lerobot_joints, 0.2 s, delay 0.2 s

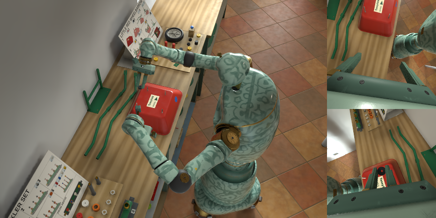R joints 84 11 -37 75 -140 120 -68, 588 -5 1070, 2 65 -76, 99 -12 -8, 21. L joints 129 65 -94 99 -92 114 -89, 469 291 1108, 0 -43 -90, -100 1 0, 110. Torso joints 251. Base. Camera 139 1039 2391, 17 -57 -80, -96 -29 0
{"right_j1.pos": 84.4, "right_j2.pos": 10.6, "right_j3.pos": -37.0, "right_j4.pos": 75.0, "right_j5.pos": -140.0, "right_j6.pos": 120.3, "right_j7.pos": -68.3, "right_grip.pos": 20, "left_j1.pos": 128.7, "left_j2.pos": 65.4, "left_j3.pos": -94.3, "left_j4.pos": 99.0, "left_j5.pos": -92.3, "left_j6.pos": 113.6, "left_j7.pos": -88.6, "left_grip.pos": 100, "t1.pos": 251.4, "forward.pos": 0.0, "left.pos": 0.0, "turn_left.pos": 0.0}

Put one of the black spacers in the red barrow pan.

{"right_j1.pos": 87.4, "right_j2.pos": 9.9, "right_j3.pos": -48.8, "right_j4.pos": 76.6, "right_j5.pos": -143.6, "right_j6.pos": 116.2, "right_j7.pos": -58.0, "right_grip.pos": 0, "left_j1.pos": 128.8, "left_j2.pos": 65.5, "left_j3.pos": -94.3, "left_j4.pos": 99.0, "left_j5.pos": -92.2, "left_j6.pos": 113.7, "left_j7.pos": -88.6, "left_grip.pos": 100, "t1.pos": 250.7, "forward.pos": 0.0, "left.pos": 0.0, "turn_left.pos": 0.0}
